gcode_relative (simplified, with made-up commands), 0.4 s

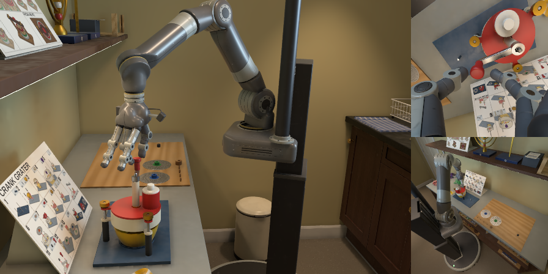R 371 470 266, 1 -4 -100, 14 99 -4, 39, tips 0 -33 176, 30 124 157, 0 30 178, -30 121 160. Base. Camera -135 1535 672, 24 -93 -28, -96 -26 3

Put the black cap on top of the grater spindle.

G91 G1 X7.8 Y-23.7 Z34.6 A0.1 B-0.1 C-0.5 S26.5
M100 (thumb) 0.0 5.6 -0.9
M100 (index) 0.0 -0.6 1.5
M100 (middle) 0.0 -10.6 -1.8
M100 (ring) 0.0 -1.8 1.6
